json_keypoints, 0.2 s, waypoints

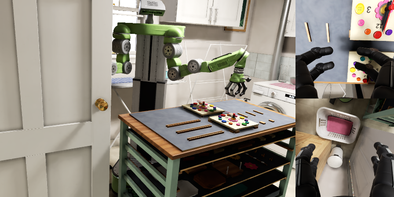R 477 -338 80, 0 0 -100, 49 87 0, 126, tips 18 -74 147, 18 74 147, -18 74 147, -18 -74 147. L 292 647 140, 0 0 -100, 71 -70 0, 46, tips 18 31 131, 18 -31 130, -18 -31 131, -18 31 131. Base. Camera 1899 460 522, -94 -22 -27, -24 97 6
{"right": {"points": [476.7, -337.9, 200.0, 441.0, -401.7, 80.0, 512.9, -274.5, 80.0], "thumb": [18.4, -73.9, 146.6], "index": [18.4, 73.7, 146.7], "middle": [-18.4, 73.7, 146.7], "ring": [-18.4, -73.8, 146.6]}, "left": {"points": [291.3, 646.9, 259.6, 315.3, 624.2, 139.5, 268.0, 670.8, 139.6], "thumb": [18.1, 31.3, 131.2], "index": [18.4, -31.1, 130.4], "middle": [-18.4, -30.7, 130.7], "ring": [-18.4, 30.7, 130.7]}, "base": [0.0, 0.0, 0.000]}

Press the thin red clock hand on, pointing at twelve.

{"done": true}
